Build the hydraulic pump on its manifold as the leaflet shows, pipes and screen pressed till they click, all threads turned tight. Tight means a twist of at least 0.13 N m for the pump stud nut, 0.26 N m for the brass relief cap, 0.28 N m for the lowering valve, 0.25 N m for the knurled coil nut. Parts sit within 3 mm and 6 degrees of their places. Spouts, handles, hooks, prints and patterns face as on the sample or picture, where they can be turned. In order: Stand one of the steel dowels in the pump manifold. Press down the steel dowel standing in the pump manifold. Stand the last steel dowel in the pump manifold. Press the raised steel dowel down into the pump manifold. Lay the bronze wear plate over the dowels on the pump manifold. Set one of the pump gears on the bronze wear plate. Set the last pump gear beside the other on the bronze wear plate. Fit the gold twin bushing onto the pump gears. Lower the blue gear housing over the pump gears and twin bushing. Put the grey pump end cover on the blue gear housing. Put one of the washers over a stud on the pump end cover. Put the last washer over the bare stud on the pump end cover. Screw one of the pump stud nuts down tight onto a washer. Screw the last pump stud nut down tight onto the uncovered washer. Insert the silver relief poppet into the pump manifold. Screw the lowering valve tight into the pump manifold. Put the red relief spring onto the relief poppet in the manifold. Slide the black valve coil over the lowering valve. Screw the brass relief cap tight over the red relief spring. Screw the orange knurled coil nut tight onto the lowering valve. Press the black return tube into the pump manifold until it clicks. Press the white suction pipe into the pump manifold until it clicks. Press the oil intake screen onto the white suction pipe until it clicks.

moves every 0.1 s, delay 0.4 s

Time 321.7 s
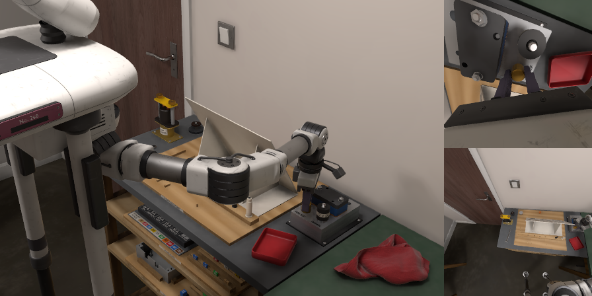C530 R557738578500600500449500414027e499669509

R499500500500525500500
R500500500500524500500e499503498
R500500500500524500500
R500500501500523500500
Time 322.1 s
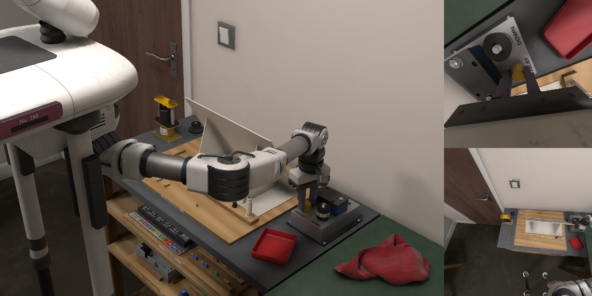C530 R557738578500600500407500463027e499668509

R499500501500523500500
R500500501500524500500
R500500500500524500500
R500500500500522500510
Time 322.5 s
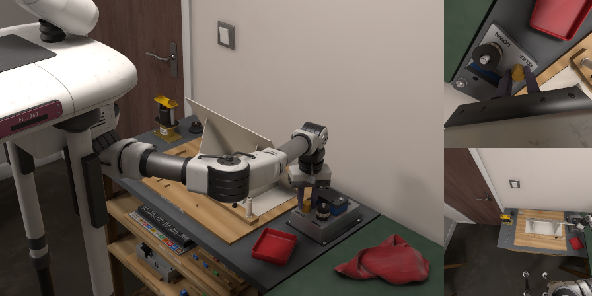C530 R557738578500600500400500498027e499668509

R500500501500513500507
hold
hold
R500500500500499500500
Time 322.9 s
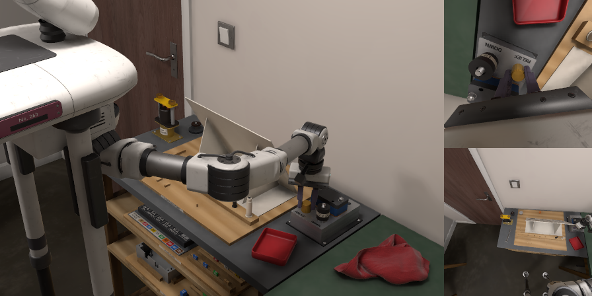C530 R557738578500600500405500532027e499667509

R500500499500495500500
R500500499500491500500
R500500500500489500500
R500500500500489500500
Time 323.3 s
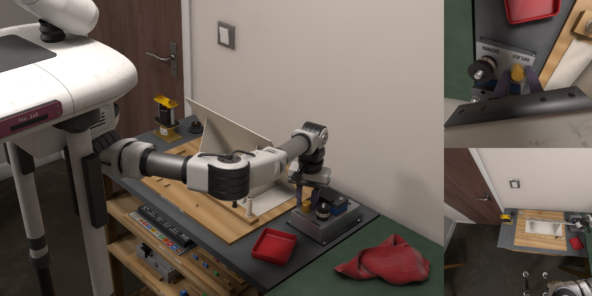C530 R557738578500600500406500535034e499667510

R500500500500489500500
R500500500500486500500
R500500500500470500500
R500500500500454500500
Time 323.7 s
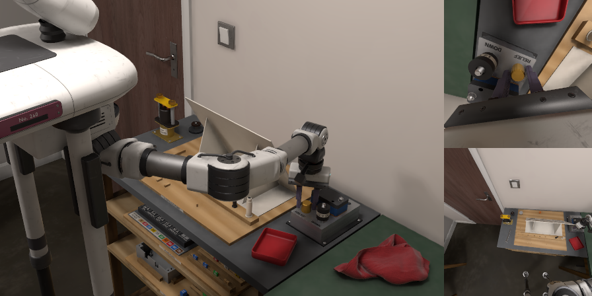C530 R557738578500600500402500521034e499668509

R500500500500447500500
R500500500501445500500
R500500500501445500500
R500500500500445500500
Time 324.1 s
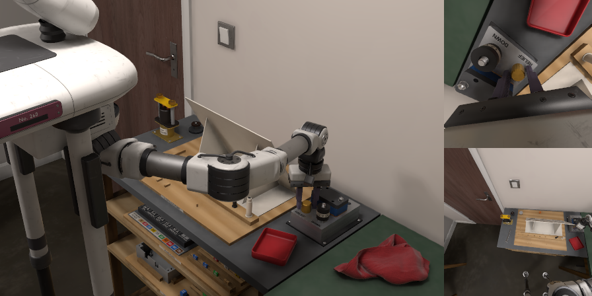C530 R557738578500600500403500477034e499668509

R500500500500445500500
R500500501500445500500
R500500500500445500500
R500500500500444500500
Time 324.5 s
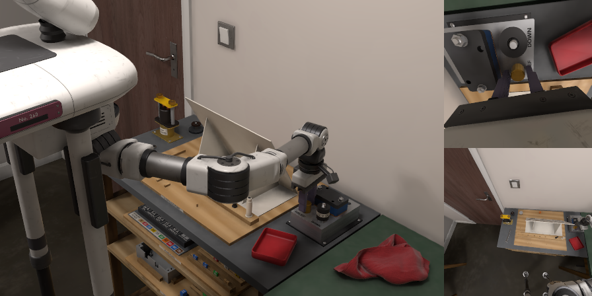C530 R557738578500600500451500413034e499669509

R500500500500444500500
R500500500500445500500
R500500500501445500500e499504498
R500500500501445500500
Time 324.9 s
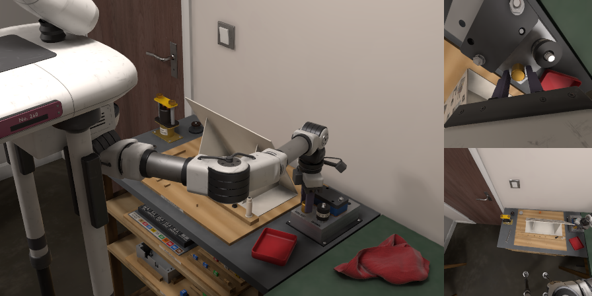C530 R557738578500600500532500405034e499669509

R500500500500445499500
R500500500500446499500
R500500500500454500500
R500500500500465500466
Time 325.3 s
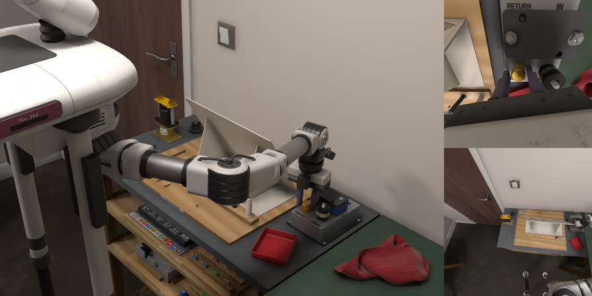C530 R557738578500600500592500460034e499670509

R500500500500480500500
R500500500500493500500
hold
hold
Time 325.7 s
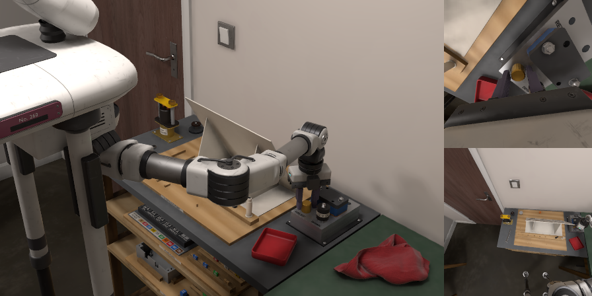C530 R557738578500600500596500528034e499670509

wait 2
R500500500500512500500
R500500500500525501500
R500500500500530501500
R500500499500530500500
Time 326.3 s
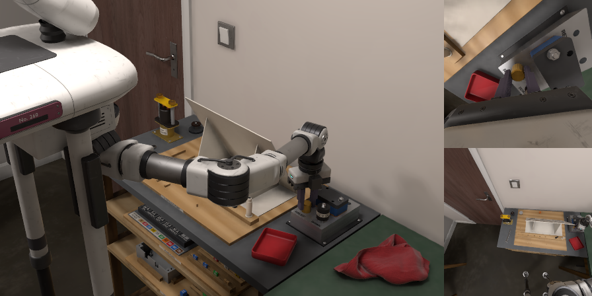C530 R557738578500600500594499534027e499670509

R500500500500488500500
hold
hold
R500500500500500500500
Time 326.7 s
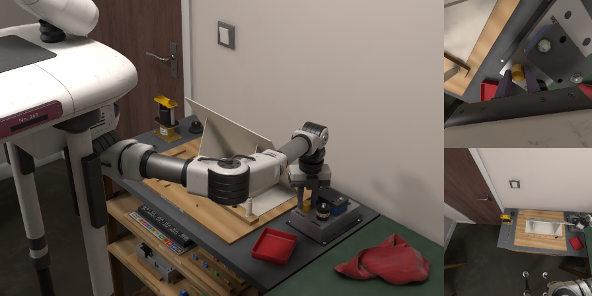C530 R557738578500600501600500495027e499670509

hold
R500500500500505500500
R500500500500514500500
R500500500500516500500
R500500500500509500500
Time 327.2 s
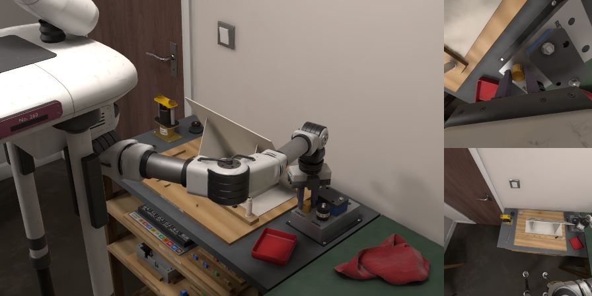C530 R557738578500600501599500516026e499670509

hold
hold
R500500500500513500500
R500500500500523500500
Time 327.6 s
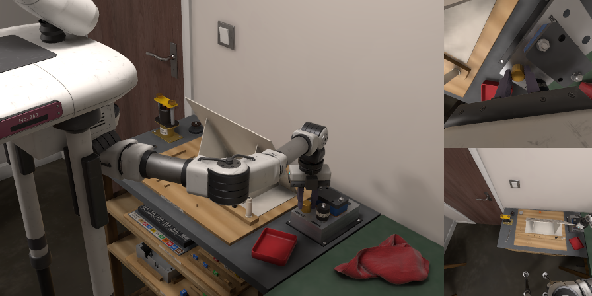C530 R557738578500600501600500500026e499670509

R500500500500517500500
hold
hold
R499500500500502501510
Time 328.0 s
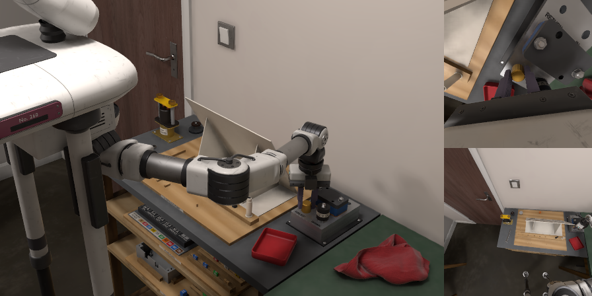C530 R557738578500600501599500487027e499669509

R499500500500502501507
hold
hold
hold
hold
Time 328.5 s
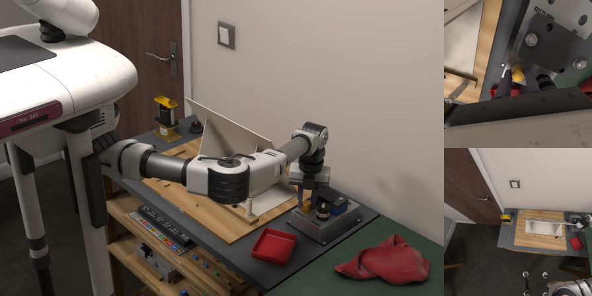C530 R557738578500600501598500478027e499669509

hold
hold
R500492500
R500484501
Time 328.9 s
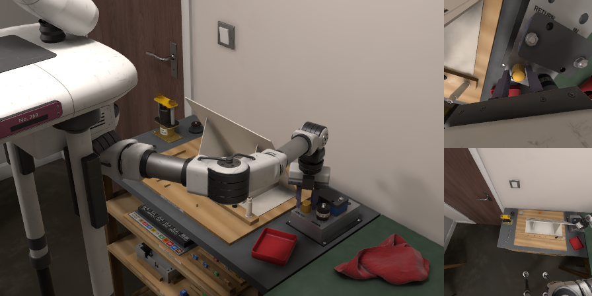C530 R557738578500600501597501477034e499669509

R498478507500498500500
R496476516500495500505
R495472528500491500500
R494471538500488500500
R498479545500486499500
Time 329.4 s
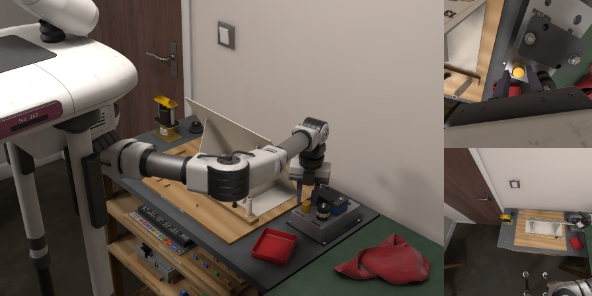C530 R557732579500600501597501478034e499666510

R501491547500486500500
R499503550500486500500
R494510552500486500500
R489512553500486500500
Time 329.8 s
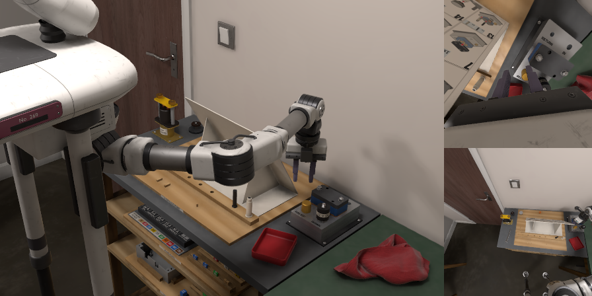C530 R555720595500600501600500494039e503661521

R485512552500485499500
R483511552500485499500
R482511551500485500500
R481511551500485500500
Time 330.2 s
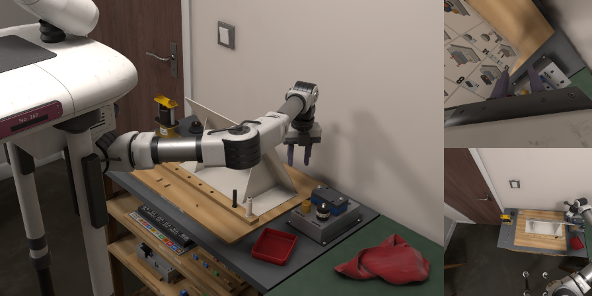C530 R553723617499600500599501516039e507663539

R481511551501486500500
R480510550501486500500
R480510549500486500500
R481510546500486499500
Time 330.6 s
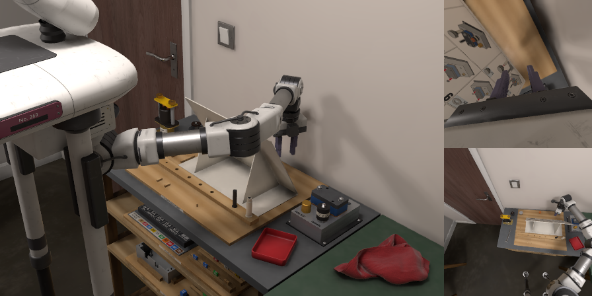C530 R545728640499600500592501538039e507666558

R484509541500488499500
R489506529501492500500
R493504517501495500500
R497502507
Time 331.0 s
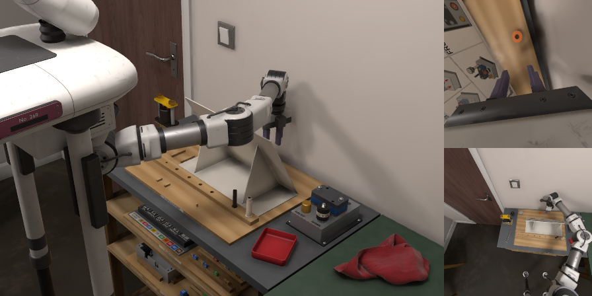C530 R537733661500600499582501557039e503670578

hold
hold
R500500500500500500500
Re499492500
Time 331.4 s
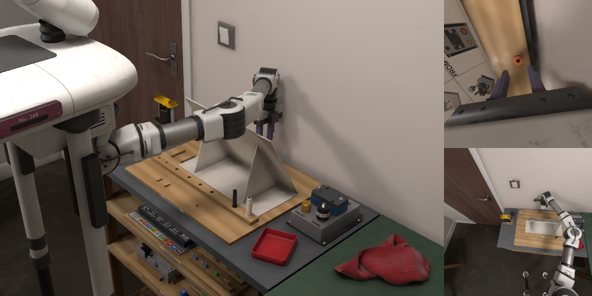C530 R533735670500600500577500564039e500671586

R500501500e498483501
Re497479503
Re496480503
R500500499e496481505
Re495482505
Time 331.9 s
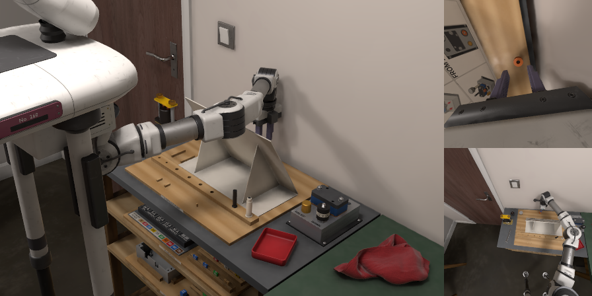C530 R533735670500600500577500564039e499668587

Re494482507
hold
hold
hold
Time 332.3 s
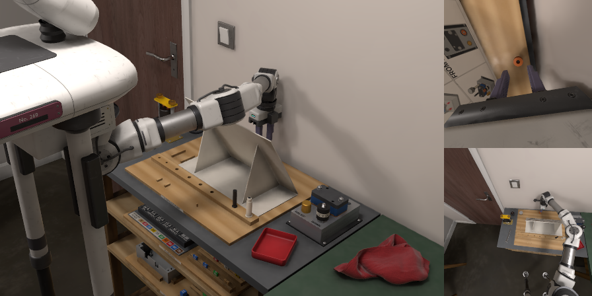C530 R533735670500600500577500564039e497659589

hold
R500506500
R500513500
R500520500
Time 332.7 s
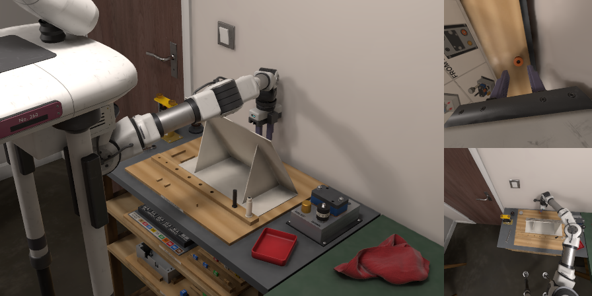C530 R533735670500600500577500564039e496656590

R501523501
R501523501
R500522500e499509505
R500517500
R499510500
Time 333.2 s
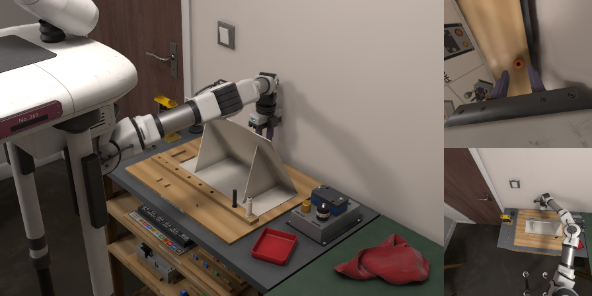C530 R533742670500600500577500564039e497661591

R500505500
hold
hold
R500499500500501500462
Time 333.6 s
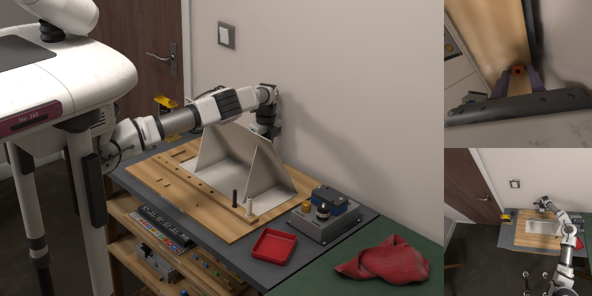C530 R533750670500600500577500564039e496664592

hold
R500500500500500500500
hold
hold
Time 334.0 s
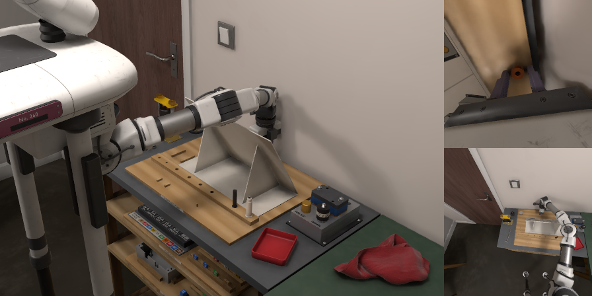C530 R534751670500600500577500564039e496665592

hold
hold
hold
R500493499500499500500
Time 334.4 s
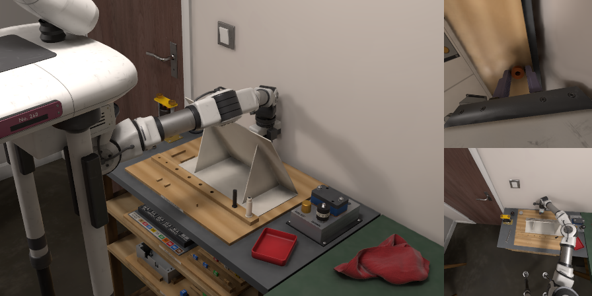C530 R534751670500600500577500564025e496665592

R501486497500497500500
R504477488500492500500
R507472476500488500500
R512470464500485500500
R514473456500483501500
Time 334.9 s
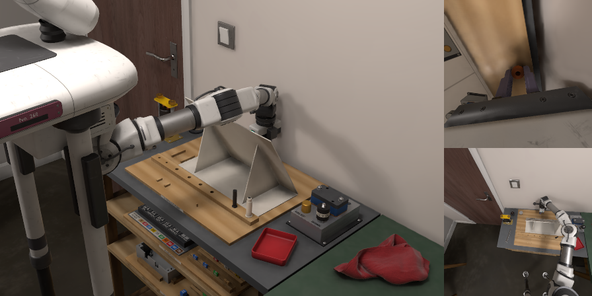C530 R534748670500600500576500565024e497663591

R515476452500482501500
R515479451499482501500
R515481450499482500500
R515482450500482500500
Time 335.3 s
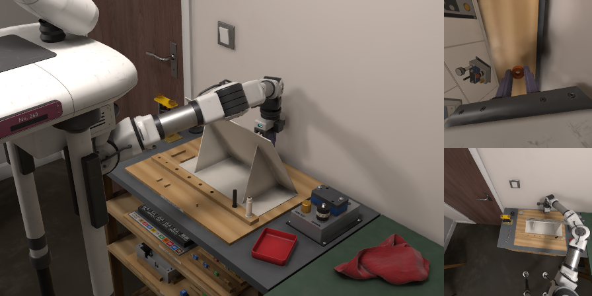C530 R538735656500600501560499580024e501652576

R516482450500483500500
R516483450500483501500e500496457
R516483450500482501500e498499457
R516483449500482500500e495496459
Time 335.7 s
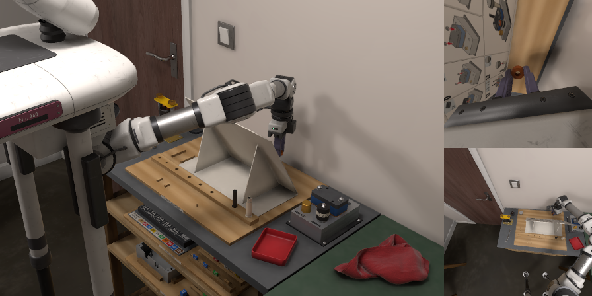C530 R545727634501600500535499594024e503645556

R517484449499482500500
R517487449499482500500e495504464
R518492449500482500500e495512462
R519496448500482500500
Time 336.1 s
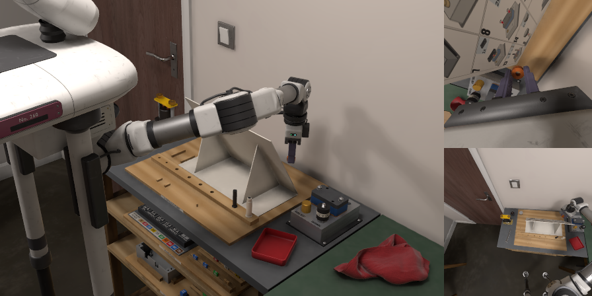C530 R552719611500600501509499600024e502643537

R519500448500482500500
R518504450500483500500
R516513456499484500500
R513519464499486500500
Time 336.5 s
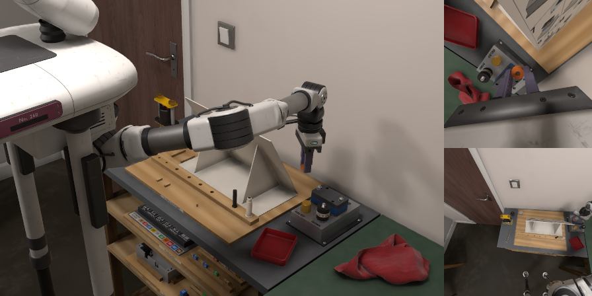C530 R559715588500600501482499598024e499646521

R508518478500490500500
R504514491500495500500
R502508497
hold
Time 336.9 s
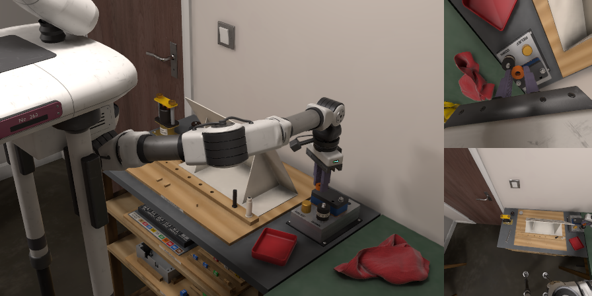C530 R566720569500600500459500591024e497650511

hold
hold
hold
hold
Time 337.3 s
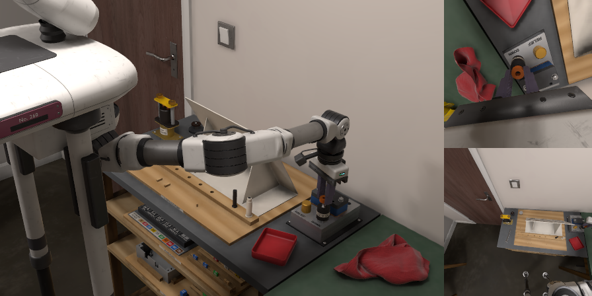C530 R567724566500600500455500589024e497653510

hold
R500501500
R500503500
R500505500
R500505500
R500505500
R500505500
R500505500
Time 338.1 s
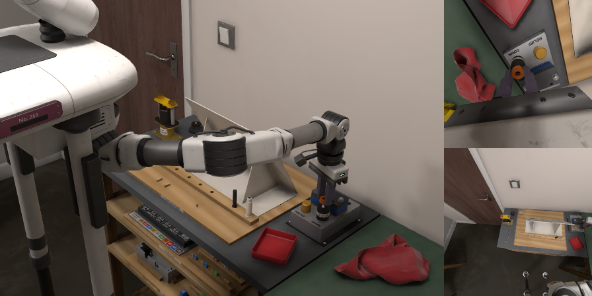C530 R567725566500600500455500589024e497653510

R500505500
R500504500
hold
hold
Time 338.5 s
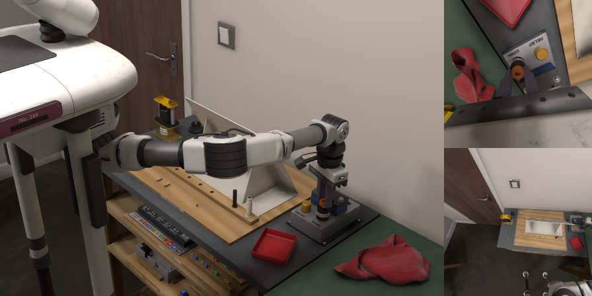C530 R567727566500600500455500589024e497654510

R500502500500509500500
R500502500500520500500
R500502500500536500500
R500502500500549500500
R500502500500554500500
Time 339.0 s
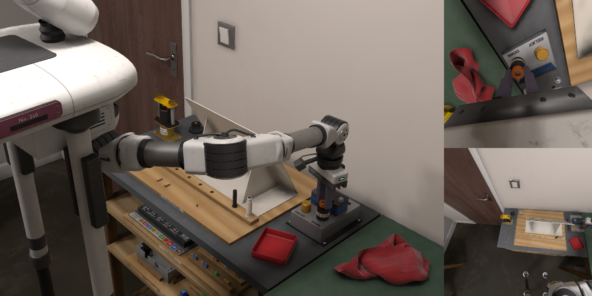C530 R567727566500600500456500590024e497654511

R499502500500555500500e499490503
R499502500500556500500
R500502500500556500500
R500502500500556500500
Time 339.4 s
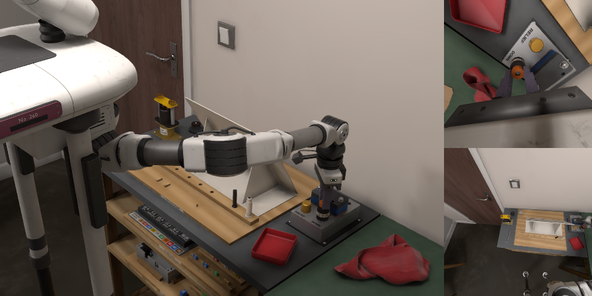C530 R567727566500600500513500599024e497652511

R500502500500556500500
R500502500500555500500
R500502500500555500500
R500502500500556500500e500496503
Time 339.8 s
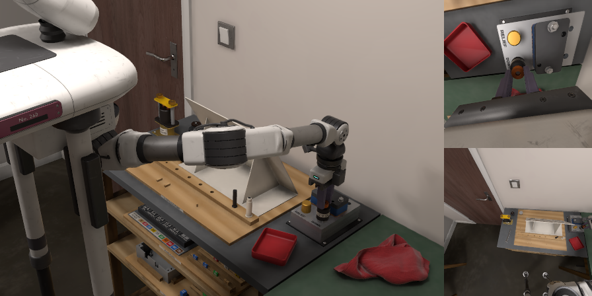C530 R567727566500600500582500557024e497648513

R500502501500556500500
R500502500500556500500e500497502
R500502500500556501500e501503499
R500501500500556501500
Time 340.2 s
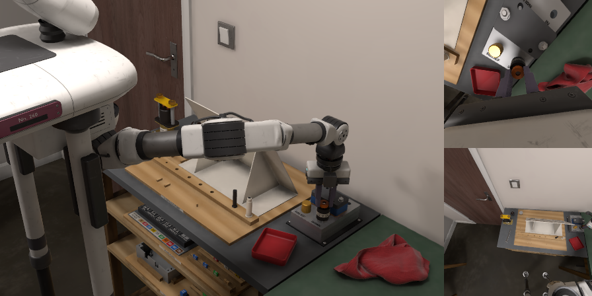C530 R567727566500600500598500478024e496645514

R500501500500555500500e501501500
R500501500500555500500e501504499
R500501500500555501500
R500501500500555501500e501501501
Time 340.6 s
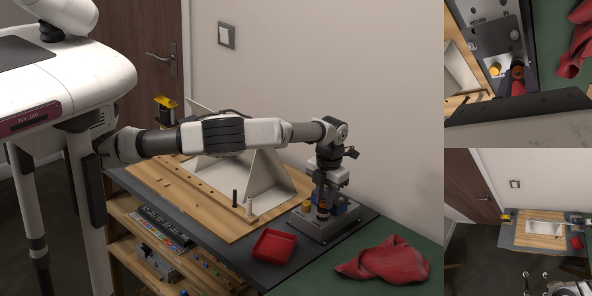C530 R567727566500600500549500413024e496644515

R500501500500555500500
R500501500500555500500e500498501
R500501500500555501500e501504499
R500501500500555501500
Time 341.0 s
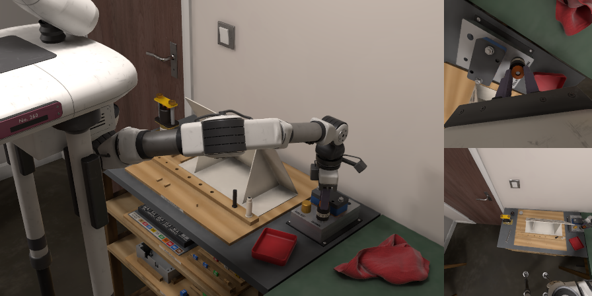C530 R567727566500600500469500405024e496644515

R500501499500555500500e500503498
R500501499500555500500
R500501499500553501500e500498502
R500501499500542501500
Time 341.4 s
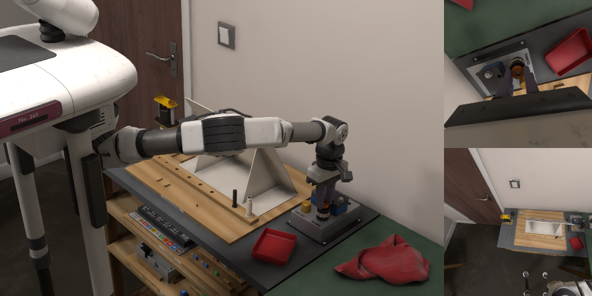C530 R567728567500600500409500459024e496644515

R500501499500528500510
R500501499500513500507
hold
hold
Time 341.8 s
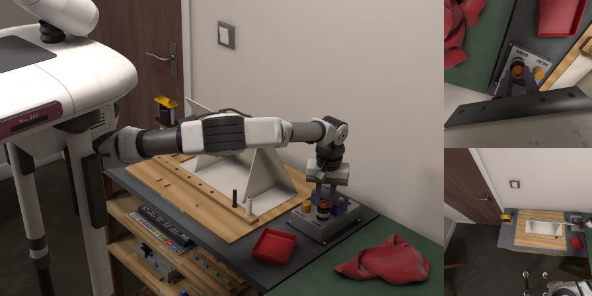C530 R567728567500600500407500537024e496643516

R500500500500498500500
R500499501500489500500
R500500501500478500500
R500500500500464500500
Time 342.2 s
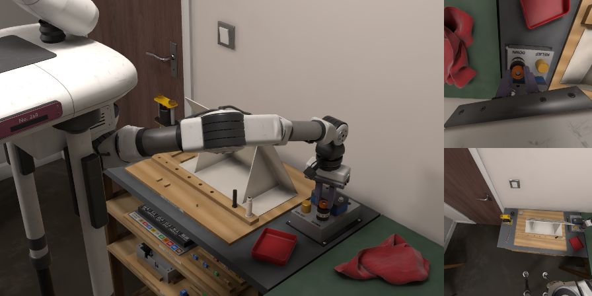C530 R567728566501600500415500553031e496643516

R500500500500452500500
R500500500500446500500
R500500500500445500500
R500500500500445500500
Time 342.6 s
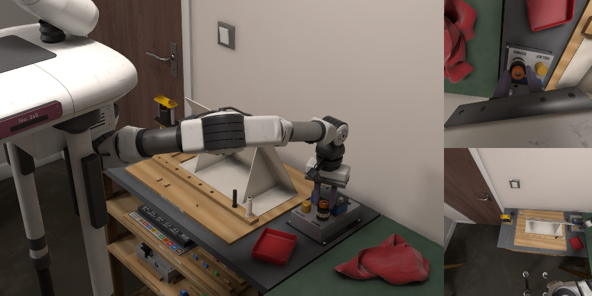C530 R567728566500600500405500531031e496644515

R500500500500445500500
R500500500500445500500
R500500500500445499500
R500501500500445499500
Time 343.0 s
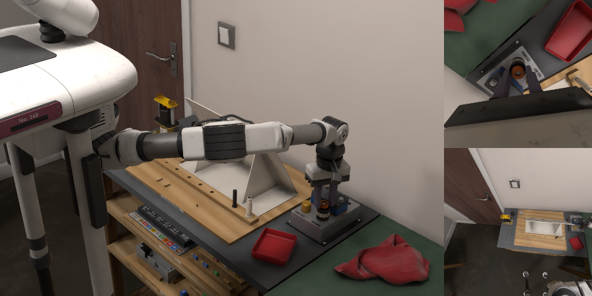C530 R567728566500600500412500453031e497648513

R500500500500445500500
R500500500500445500500
R500500500500444500500
R500500500500444500500
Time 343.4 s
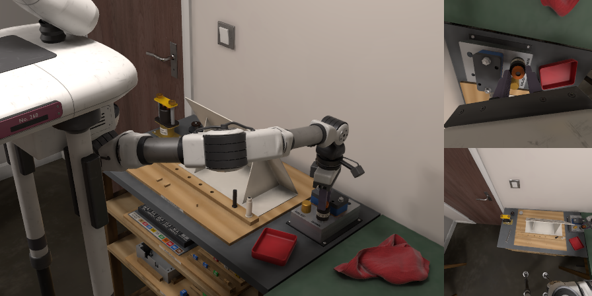C530 R567728566501600500476500403031e497652511

R500500500500445500500
R500500500500445500500
R500500500500445500500
R500500500500445500500
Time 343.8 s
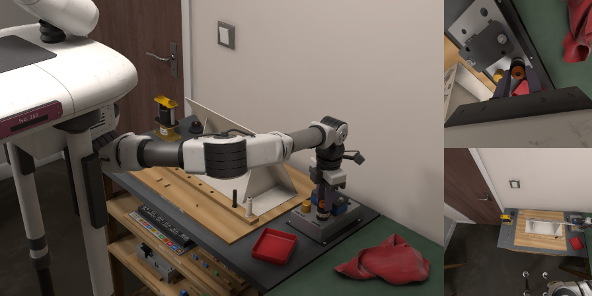C530 R567728566500600500556500417031e497656510

R500500501500445500500
R500500500500445500500
R500500500500445500500
R500500500500445500500
